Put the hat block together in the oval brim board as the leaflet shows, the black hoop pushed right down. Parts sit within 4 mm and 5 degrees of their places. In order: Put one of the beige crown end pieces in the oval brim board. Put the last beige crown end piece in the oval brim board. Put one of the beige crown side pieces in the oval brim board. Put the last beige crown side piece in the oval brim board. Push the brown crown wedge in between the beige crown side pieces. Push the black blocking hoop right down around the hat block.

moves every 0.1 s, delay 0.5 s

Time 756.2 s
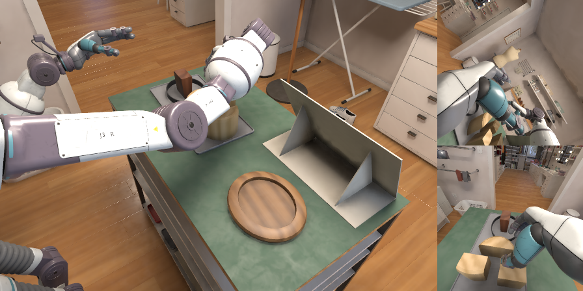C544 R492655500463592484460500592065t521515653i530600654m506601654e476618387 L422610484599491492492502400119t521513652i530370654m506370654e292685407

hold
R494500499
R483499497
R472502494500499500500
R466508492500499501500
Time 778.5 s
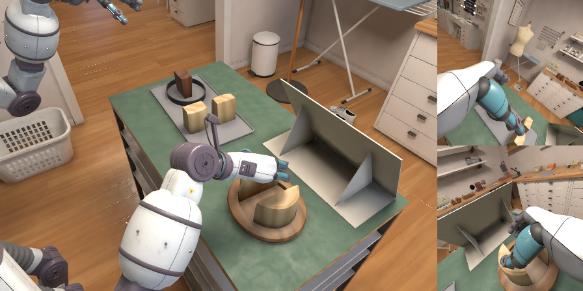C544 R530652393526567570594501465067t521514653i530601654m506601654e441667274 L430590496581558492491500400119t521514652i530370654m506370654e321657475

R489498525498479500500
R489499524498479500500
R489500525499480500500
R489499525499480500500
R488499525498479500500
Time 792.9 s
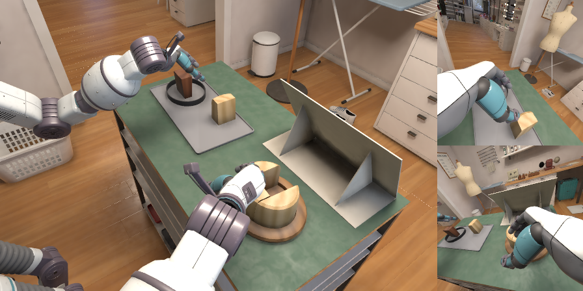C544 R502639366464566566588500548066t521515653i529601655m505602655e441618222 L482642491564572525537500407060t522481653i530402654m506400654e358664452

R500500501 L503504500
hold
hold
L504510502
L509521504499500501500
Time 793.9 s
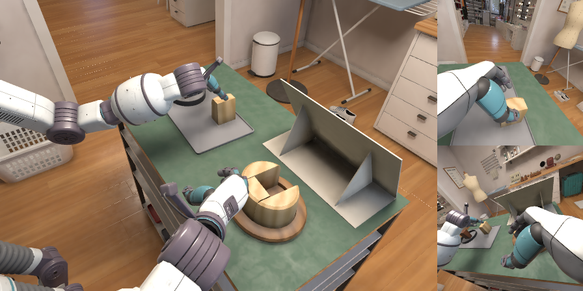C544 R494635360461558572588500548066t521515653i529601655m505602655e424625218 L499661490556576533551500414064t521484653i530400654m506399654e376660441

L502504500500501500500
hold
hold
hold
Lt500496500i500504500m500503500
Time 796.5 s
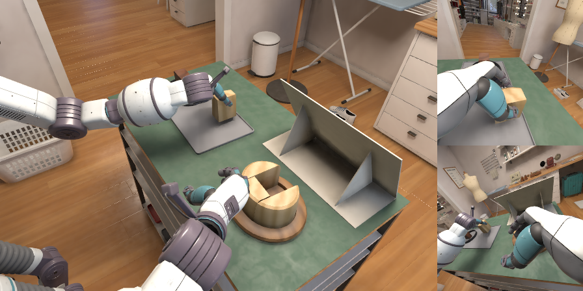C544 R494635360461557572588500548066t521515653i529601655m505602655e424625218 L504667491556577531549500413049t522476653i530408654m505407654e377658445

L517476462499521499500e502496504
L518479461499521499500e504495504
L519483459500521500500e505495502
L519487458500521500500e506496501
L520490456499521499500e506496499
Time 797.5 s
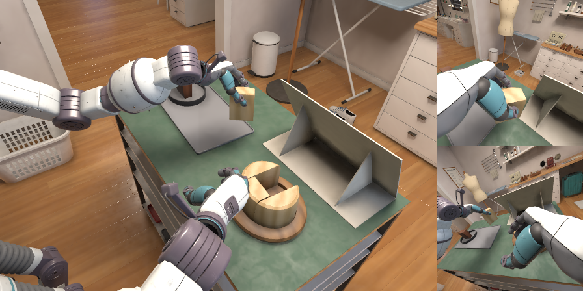C544 R494635360461557572588500548066t521515653i529601655m505602655e424625218 L520641455563577492486500401049t522476653i530408654m505407654e381653449

L522499455499521499500e513482508
L522499454498521499500e516477510
L522499453499521500500e519467516
L522499454500521500500e521456521
L523499454499521499500e524449521
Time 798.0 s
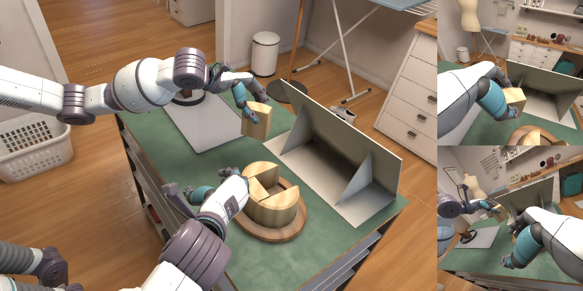C544 R494635360461557572588500548066t521515653i529601655m505602655e424625218 L531640431556578470452501412049t522476653i530408654m505407654e385648450

L522502456499520499500t501476495m501509498e525446516
L518508464499517500500e522456508
L513510474499512500500e517469502
L507509487499507500500e509485501
Le503495501
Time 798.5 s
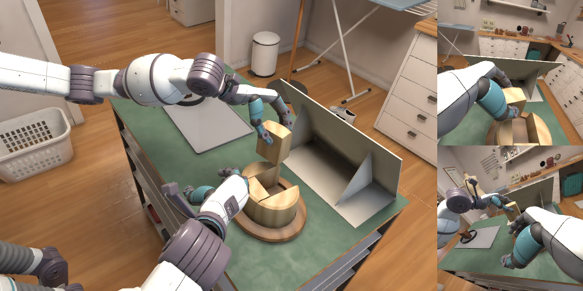C544 R494635360461557572588500548066t521515653i529601655m505602655e424625218 L542640404540577451422501438049t522476653i530408654m505407654e397628458

hold
hold
hold
L500503500501499501500e502494501
L500505501502499502500e504488502
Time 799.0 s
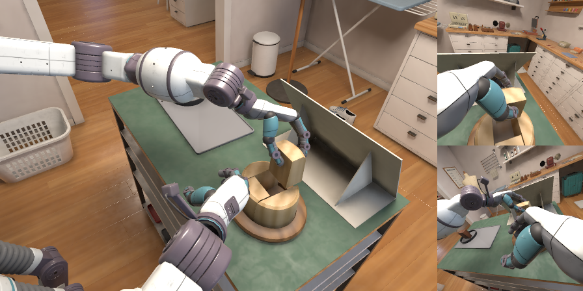C544 R494635360460557572588500548066t521515653i529601655m505602655e424625218 L547644392530577444412500453049t521476653i530408654m506406655e404615460

L500507502502500503500e505486503
L500508502502500502500e504488503
L500510501e503491503
L500510501e502491503
L499519500500500501500e501494502
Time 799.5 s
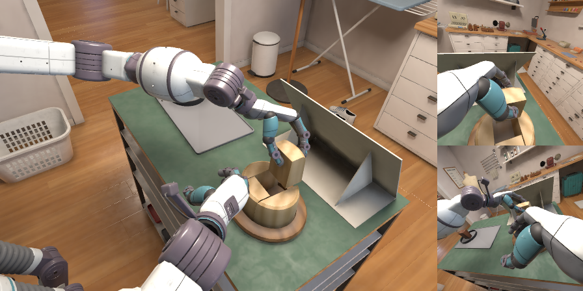C544 R494635360461557572588500548066t521515653i529601655m505602655e424625218 L547644393530578444412500452049t521476653i530408654m506406655e404614460

L500527500e500503498
L500533500e499512495
L500535500e497517493
L500534500e497517492
L499531499e497516492
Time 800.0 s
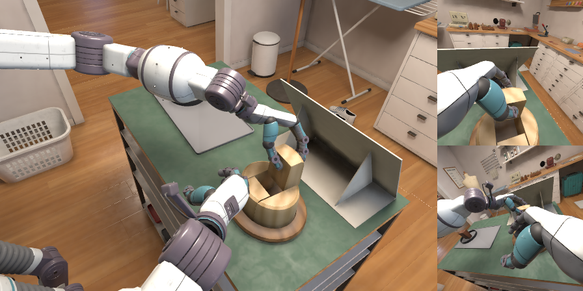C544 R494635360461557572588500548066t521515653i529601655m505602655e424625218 L547650393528579446412499452049t521476653i530408654m506406655e406609462

L499525500e498512494
L500517500
L501507501
hold
L499501500t503477495i499515497
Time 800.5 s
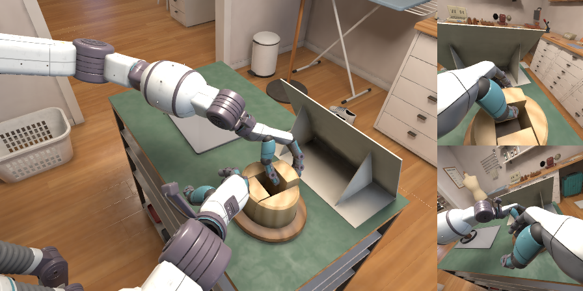C544 R494635360461558572588500548066t521515653i529601655m505602655e424625218 L547666393527580446412498453049t521476653i530408654m506406655e405614459

hold
hold
Rt500499500i500502500m500499499
Rt500493501i498509501m501486494
Rt500483501i495519501m501464475
Rt501478500i494520500m502457453
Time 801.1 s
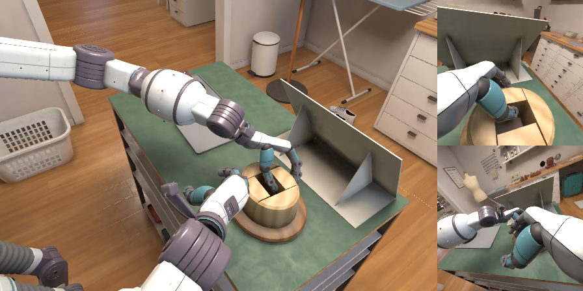C544 R494635360461557572588500548066t521515653i529601655m505602655e424625218 L547672393528580446412498452049t521476653i530408654m506406655e405618457

Rt500479498i494518497m503469448
Ri497510497m502487469
Rt500494498m501497488
Rm500500494
hold
Rt500506501i499498500 Lt502481497i499512498m500507499
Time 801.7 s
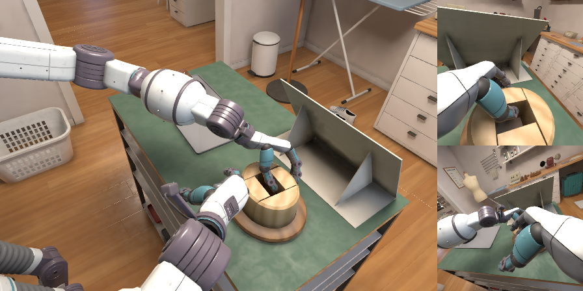C544 R494635360461557572588500548074t521499654i525619656m507566629e424625218 L547672393528580446412499452049t521476653i530408654m506406654e405618457

Rt500510502i499495501 L500501500t501493499i500505499m500503499
R500501500t500512501i499493500 L500502500t500501500i500499500m500499500
Rt500512500i500494499
R501500500t500511500i500494499 L500500500i500499500m500499500
Rt500511500i500493499 L499488501t500501500i500499500m500499500
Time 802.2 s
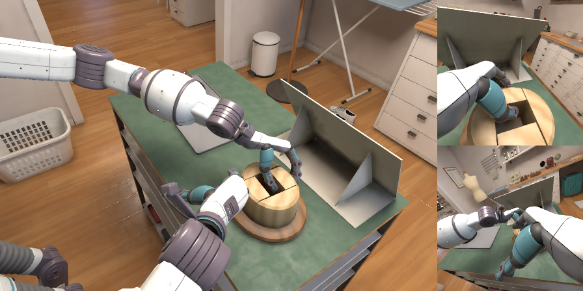C544 R494635360461557572588500548084t521486652i522626654m508554594e424625218 L547672393528580446412498452049t521476653i530408654m506406654e405618457

R500500500t500511500i500491500 L496476503t500502500i500498500m500497500
R499500500t500512500i500490500 L487469510499499499500t500507500i500494500m500494500e489489521
Rt500509500i500489500 L475472517499497499500i500493500e479493530
Rt500503500i500496500 L463478525498496499500i500495500e467499538
Rt500502500i500496500 L456485529497496499500e459505539
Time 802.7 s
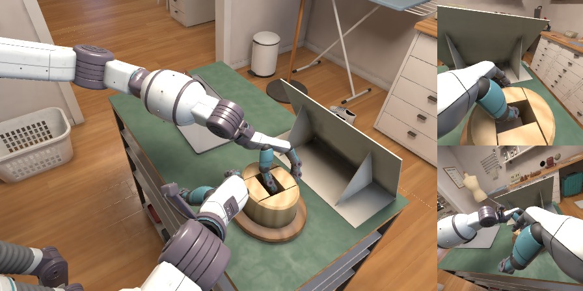C544 R494635360461557572588500548060t522504653i521614655m508555593e424625218 L547672393527580446412498452053t521479653i530406654m506405655e404618458

Ri500497500 L452491533497496499500e453508539
Rt500508499i501490499m500500497 L450492533497496499500e450508537
Rt500501500i500498500m500499500 L450493533497495499500e448508534
R500500502m500500501 L450492533497495499500e447506531
R497502517 L450493533498496499500e446504529
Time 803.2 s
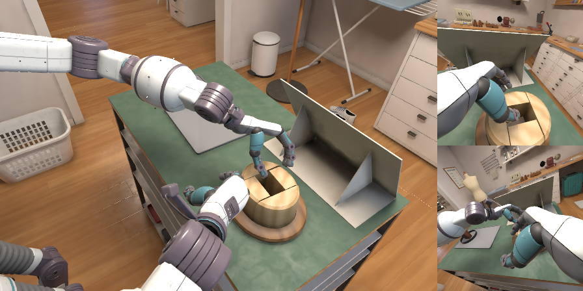C544 R494635360461557572588500548041t522517653i521600655m508555593e424625218 L538660399531579446414499449065t521485653i530399654m506399655e397615468

R494504535499500500500 L450493533498496499500e445502526
R492505549498500499500 L450494533497496499500e444501524
R492505554 L451493534497496498500e443499522
R491507552498500499500 L454495531497496499500e446498518
R491506548e543500526 L458494527498496499500e451496514
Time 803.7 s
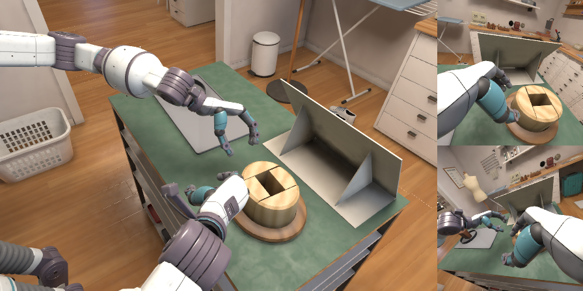C544 R494635360461557572588500548035t522520653i522596655m508554592e424625218 L514655416538575446419499442066t521485653i530399654m506399655e372619486

R492504544499500499500e538504528 L462493524498496499500e454494512
R493505542499500499500e531513531 L463496524498497499500e455495510
R493505541e525523535 L465494524498497499500e456494509
R492505542499500499500 L464494525498497499500e454492507
R492506544 L462495525498496499500e452490506
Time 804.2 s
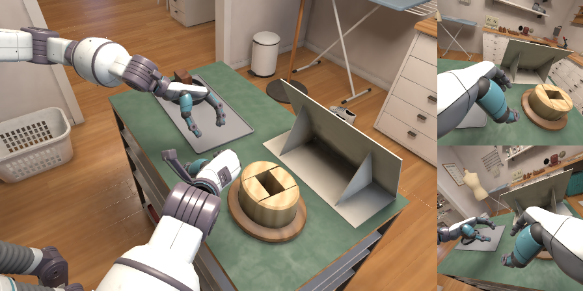C544 R490638382460559570587501549037t522518653i521597655m508554593e444623226 L490652432545572447424499435066t521485653i530399654m506399655e344620498

R491505546499500499500 L460493527498496498500e449487504
R490507550499500499500 L456494528498496498500e444485503
R489506555498500498500 L452493531498496498500e440482500
R489506558 L450492533498496498500e437479498
R489506558498500499500 L450492533498495498500e437475495
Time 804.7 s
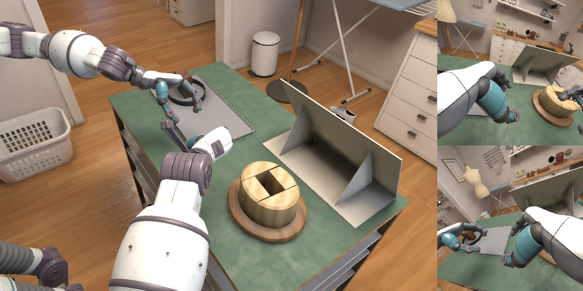C544 R487641404461561569587501549037t522518653i521597655m508554593e460630242 L472648444550569448428499430066t521485653i530399654m506399655e322618503

R489508557498500499500 L450494533498495498500
R490506556 L451491532498495498500
R489507556499500499500 L451493532498495498500
R489507556499500498500 L451492532498495498500
R489507557498500498500 L450493533498496498500
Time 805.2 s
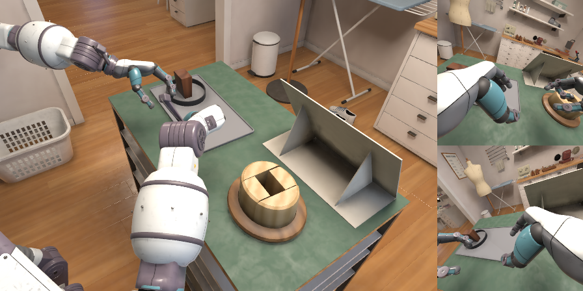C544 R482644430461563567587500550037t522518653i521597655m508554593e466649272 L449644459556566450434500425066t521485653i530399654m506399655e293610504

R489508556 L450493533498496497500
R490507556499501499500 L450493533499495497500
R490508556499501499500e493502556 L451493532499495498500
R490507556499500499500 L454492529499495498500
R490507556499500499500 L461494526498496498500
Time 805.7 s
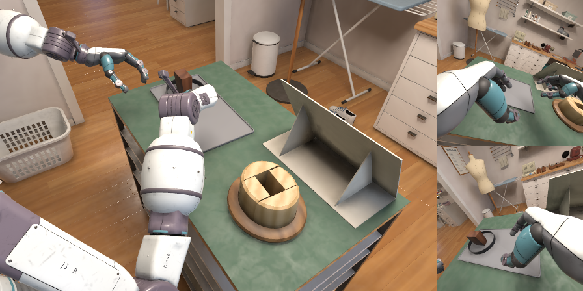C544 R477648461462565565586500550037t522518653i521597655m508554593e465662310 L422640477564562454442499419066t521485653i530399654m506399655e257592496

R490508556498501499500 L476497516
R491508556498501498500
R491508557e495486549 L499501501
R491508556499500499500e506477544
R492507551e509473540
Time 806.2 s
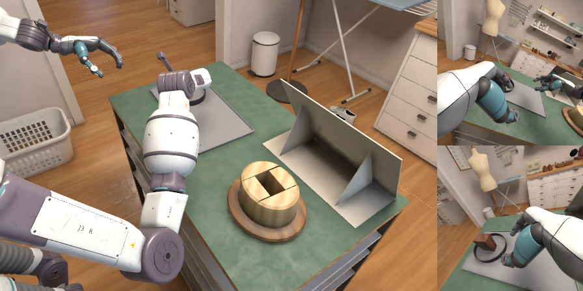C544 R472651490462567563586500551037t522518653i521597655m508554593e462663339 L398636493570558458449500414066t521485653i530399654m506399655e237572484

R494506543499501499500e501480536
R497504526e496490522
R498502510
L500499499
R501501498
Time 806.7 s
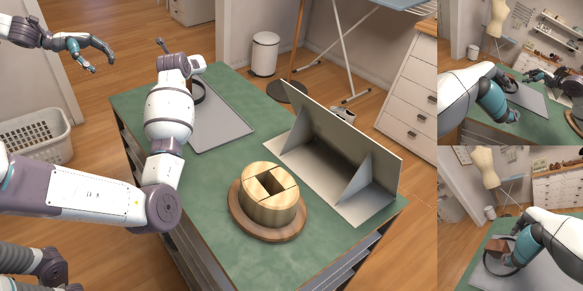C544 R467654516463570561586500551037t522518653i521597655m508554593e460657360 L394635496571557458450500414066t521485653i530399654m506399655e235570483

hold
hold
hold
R501501500 L500500501
L500500501
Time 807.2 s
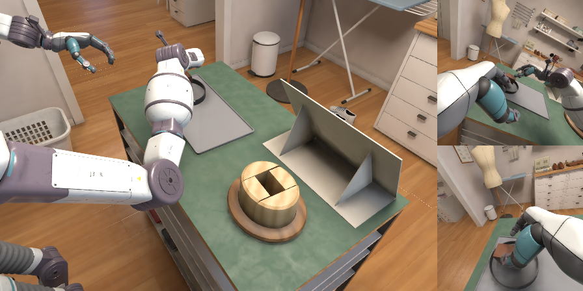C544 R465656528464571561586500551037t522518653i521597655m508554593e460651370 L394635496571557458449500414066t521485653i530399654m506399655e235570483

hold
hold
hold
R496508504
R493517508500499500500
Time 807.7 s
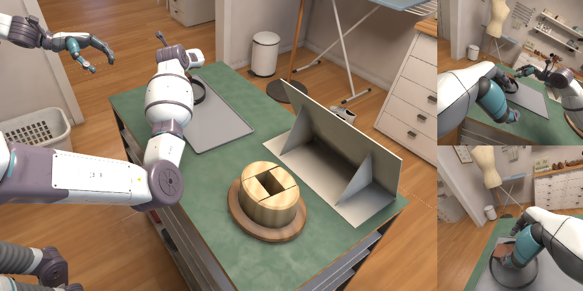C544 R465656528464571561586500551037t522518653i521597655m508554593e460651370 L394635496571557458450500414066t521485653i530399654m506399655e235570483

R491523510
R493522510
R494520508
R496517506
R498510504
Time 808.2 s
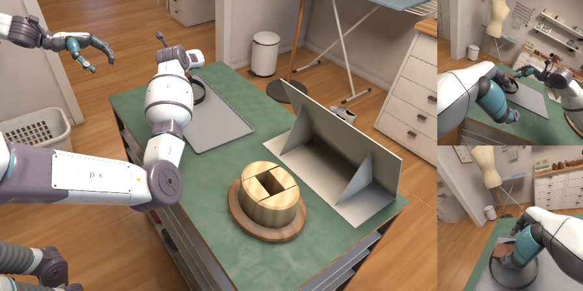C544 R464660529464571561586500551037t522518653i521597655m508554593e459652371 L394635496571557459449500414066t521485653i530399654m506399655e236570483

hold
hold
hold
hold
hold
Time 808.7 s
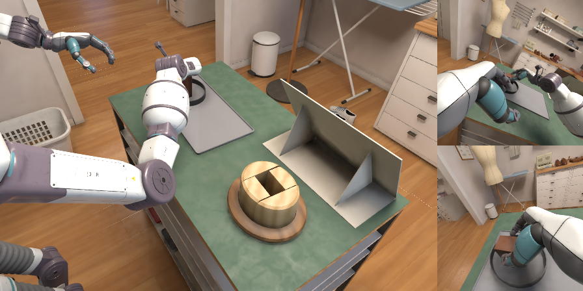C544 R462669533463571560586500551037t522518653i521597655m508554593e454654373 L394635496571557458449500414066t521485653i530399654m506399655e236570483

R500499499
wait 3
Rt500502500i500498500
Rt500505500i500495500
hold
Rt500504500i501495500
Rt500504500i501495500
Ri501495500
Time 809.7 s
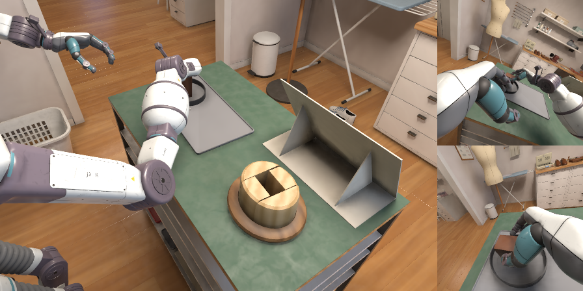C544 R462668533464571561586500551037t522518653i521597655m508554593e454654373 L394635496571557458449500414066t521485653i530399654m506399655e236570483

Rt500504500i500499500
Ri500495499m500500499
Rt501513498i501486497m500500496
Rt502520496i503477495
Rt501523495i503477495m500500496
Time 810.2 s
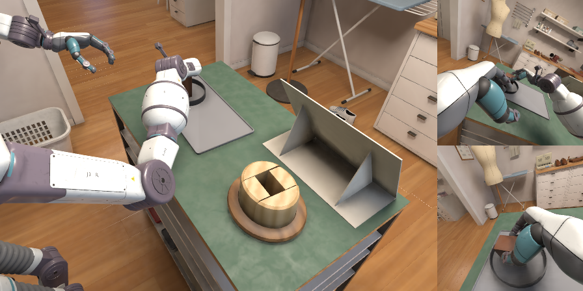C544 R462668533464571561586500551028t522524653i522591655m508554593e454654373 L395635496571557458449500414066t521485653i530399654m506399655e236570483

Rt502524494i504476494m500500496
Rm500500496
Rm500500496
Rm500500496
hold
R500493499m500500496e505497499
R501482498e508495499
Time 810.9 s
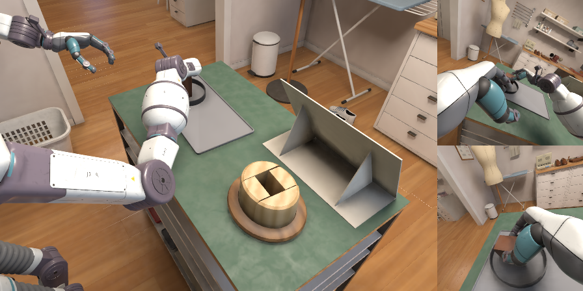C544 R462668533464571561586500551025t521526653i522589655m509555587e454654373 L395635496571557458449500414066t521485653i530399654m506399655e236570483

R504470493m500501497e512493497
R507465485e514493492
R512462477e518494485
R516461469500500500500e521494479
R519465463500500500500e523495474
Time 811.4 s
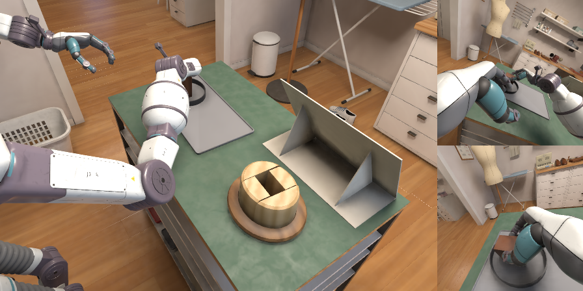C544 R461668533463571561586500551025t521526653i523589655m509555582e455654373 L394635496571557458449500414066t521485653i530399654m506399655e236570483

R521467459e524495470 L500500500
R523472457500500500500e524496466
R524476454e523496463
R526481452e522496459
R526487450e520496456
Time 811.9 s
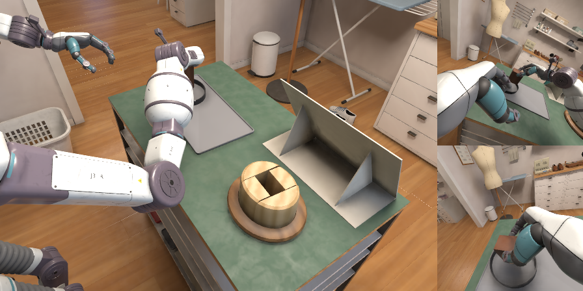C544 R466651524464571561586500551026t521526653i523589655m509556579e462651368 L394635496571557458449500414066t521485653i530399654m506399655e235570483

R527492449499500501500e518497453
R527494449e516496451
R527496448e514495448
R527499448500500500500e512494446
R527500448e511492445
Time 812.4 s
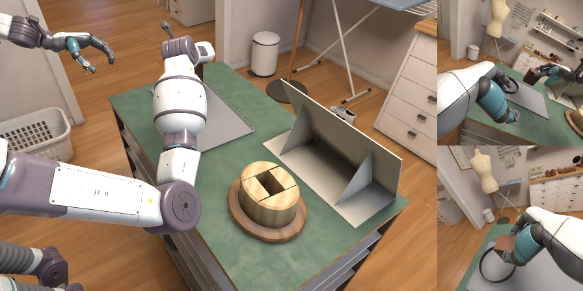C544 R477637502465571562586499550026t521526653i523589655m509556579e473649350 L394635496571557458449500414066t521485653i530399654m506399655e235570483

R527501449e509490445
R527500449500501501500e508488446
R527500448
R527500448
R527499449
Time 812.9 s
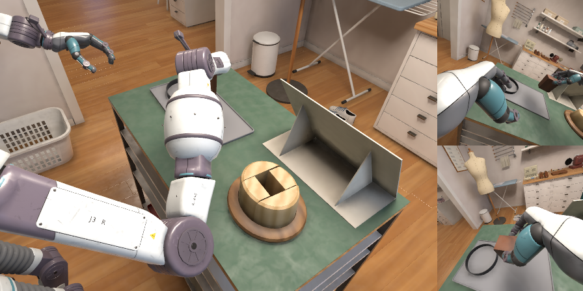C544 R490635477465571562587499550026t521526653i523589655m509556579e480647325 L394635496571557458449500414066t521485653i530399654m506399655e235570483

R526500449
R526500449
R527499449500501500500
R527500449e497467447
R527500449
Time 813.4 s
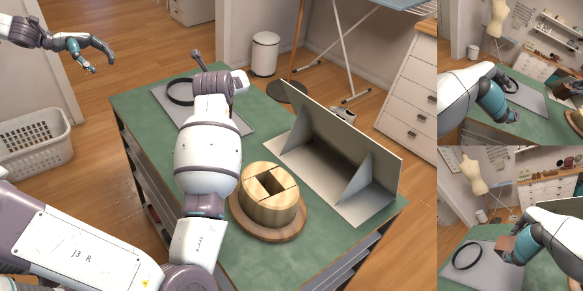C544 R504635448466570562587499549026t521526653i523589655m509556579e484640292 L394635496571557458449500414066t521485653i530399654m506399655e235570483

R527499448
R527501448
R527500448
R525500451
R523501456
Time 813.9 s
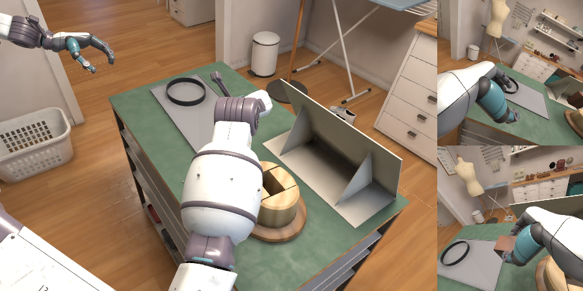C544 R516635425466571562588499548026t521526653i523589655m509556579e482629271 L394635496571557458449500414066t521485653i530399654m506399655e235570483

R520503462500501500500t504524495i503477494m500500499e489478477
R516508469e485504485
R512512475e486514491
R507509486
hold
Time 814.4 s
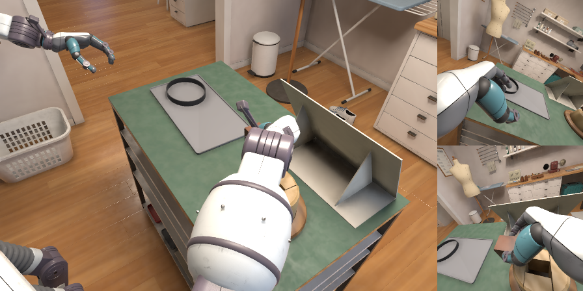C544 R529635399466570563588499548026t521526653i523589655m509556579e479607247 L394635496571557458449500414066t521485653i530399654m506399655e235570483

hold
R499500501
hold
hold
R499500500
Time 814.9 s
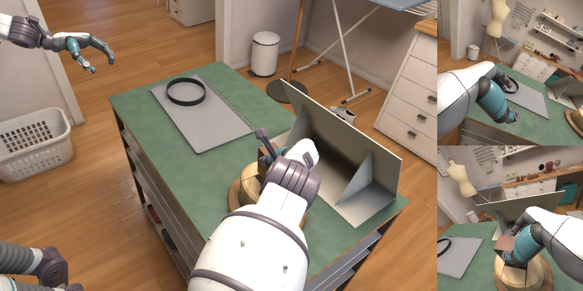C544 R536639385467570563588499547026t522526653i522589655m509556578e473604239 L394635496571557458449500414066t521485653i530399654m506399655e235570483

hold
hold
R500500500
R500503501499499500500
R500505502498499501500
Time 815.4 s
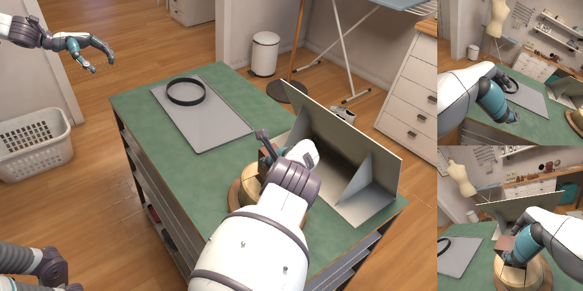C544 R536639385467570563588499547026t522526653i522589655m509556578e473604239 L394635496571557458449500414066t521485653i530399654m506399655e235570483

R500507502
R500509501499500500500
R500513500
R500516499
R499525499
R499531500
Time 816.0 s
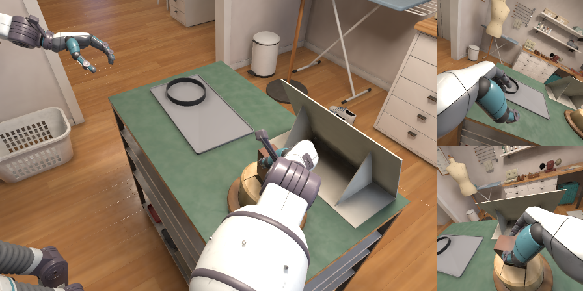C544 R536640385466571562588500548026t522526653i522589655m509556578e473604240 L394635496571557458449500414066t521485653i530399654m506399655e235570483

R500534500
R500531500t502524494
R500524499
R499516500
R500508500
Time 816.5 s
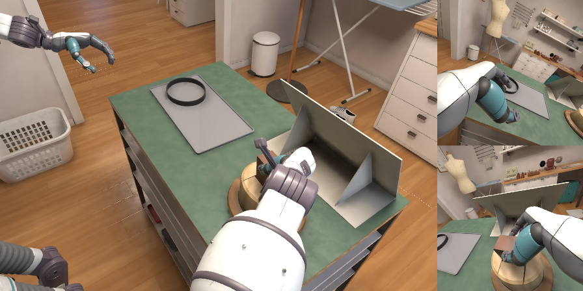C544 R536648385466572561588501548026t522526653i522589655m509556578e473608241 L394635496571557458449500414066t521485653i530399654m506399655e235570483

hold
hold
hold
R496492507500499500500t501512498i502488498 L507506508501501501500t500503500i500497500m500498500
R492484516t499500500i500499500 L515513517501502501500t500506500i500494500m500494500
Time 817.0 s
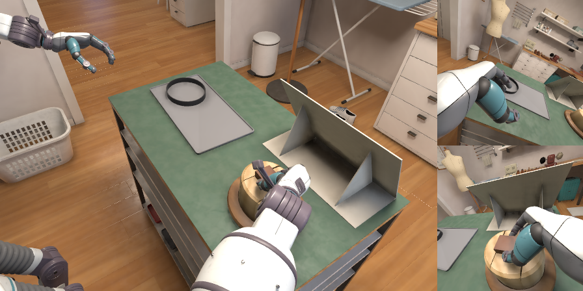C544 R536662386466571561588500548026t522526653i522589655m509556578e470617243 L395635496571557459449500414066t521485653i530399654m506399655e235570483

R487486531501499501500t500499500i500501500 L522519526501503502500t500509500i500491500m500491500
R482495543502498501500 L525521532501503502500t500511500i500489500m500489500
R477505550502498501500t501500500i500501500 L526522533501503502500t500511500i500489500m500489500e530523520
R476507552502498501500t500497500i499504500m500499506 L527522533502503502500t500511500i500489500m500489500
R476509552502498501500t500493500i499508500m500498509 L527521533503503502500t500511500i500489500m500489500
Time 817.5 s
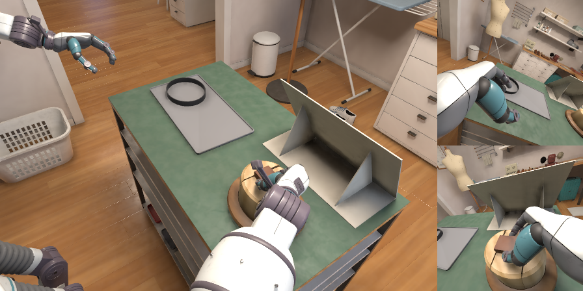C544 R535660387466571561587501548026t522526653i522589655m509556578e470617243 L396637498570558458449500414069t521487653i530398654m506398655e236571483

R476509552502498501500t500490500i499510500m500499510 L527522532502503503500t500511499m500489500
R476510552502498501500t500489500i500511500m500500508 L526522532502503502500t500509499i500495500m500490500
R475509553502498501500t500489500i500511500m500501505 L525522533502503502500i500495499
R475510552502498501500t500489500i500511500m500500503 L525524533502503502500
R476509552503498501500t500488500i500511500m500500502 L525523533502503502500
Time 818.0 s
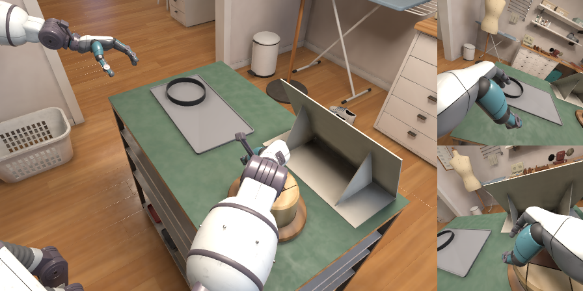C544 R525660409462569562586501551030t522523653i522592655m509555581e473629256 L409648513565561455444500417102t521503653i530381655m506381655e249583492

R476510552t500488500i500511500 L525524532502503503500
R476510552502499501500t500488500i500511500 L526523532503502502500i500499500e537522508
R475509552502498501500t500489500i500510500 L526522532503502502500
R475510552502498501500t500490499i500510498 L526523532503502502500
R475510552502498501500t500493498i500507498 L526523532502503502500
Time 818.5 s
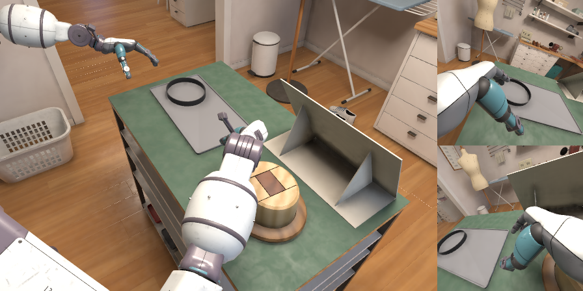C544 R513664436459567562584501555054t522507653i521609655m509554592e473646279 L422659529560564453439500421119t521513652i530371654m505370655e267593500

R476510552502499501500t500496499 L526523531502503502500
R476509552502499501500e489511547 L523520528502502502500
R476509552502499501500 L518516522502501502500
R476509552502498500500 L510509513
R475510551502498500500
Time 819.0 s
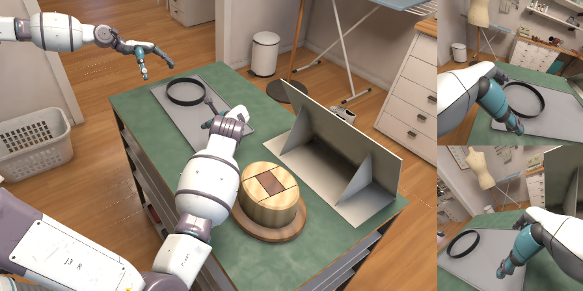C544 R501669462455563563582501558081t521489653i521625654m509554593e470657303 L435670545555568452434500425119t521514652i530370653m505370655e286606504

R475509551502498501500
R476509551502499501500 L499499500501500500500
R479509547502499501500
R482508540
R489506524501500500500
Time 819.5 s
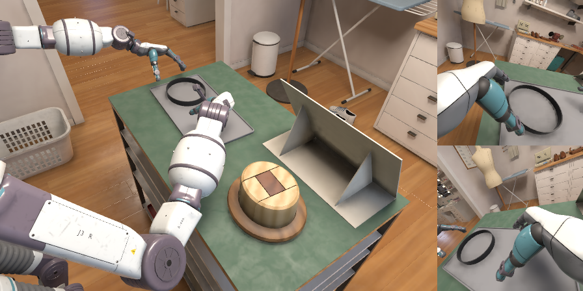C544 R489674489451561563579501561085t521486652i521629653m509554593e464663327 L444678556551570451431499427119t521514652i530370653m505369655e305616503

hold
hold
hold
hold
hold
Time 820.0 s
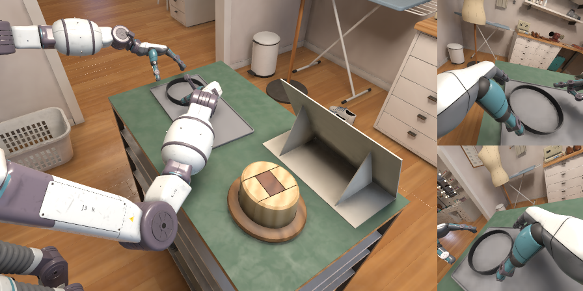C544 R478678512448558563578501563085t521486652i521629653m509554593e457663349 L444678556551571451431500427119t521514652i530370653m505369655e305616503

hold
R501500500
hold
hold
R501500500
